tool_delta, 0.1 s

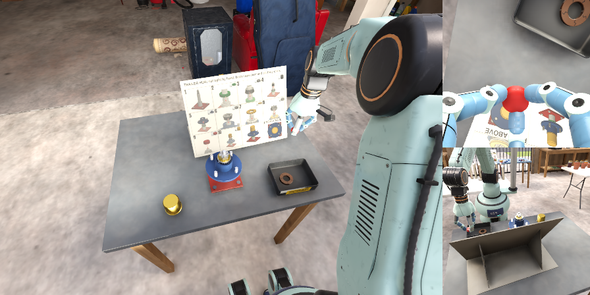R 273 505 512, 1 100 1, -100 1 -9, 21, tips 0 -19 146, 16 9 146, -16 10 146. Base. Camera 650, 0 77 64, 100 0 0

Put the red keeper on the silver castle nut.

R516550491500501500486t500520489i475485483m524486484 B500500500
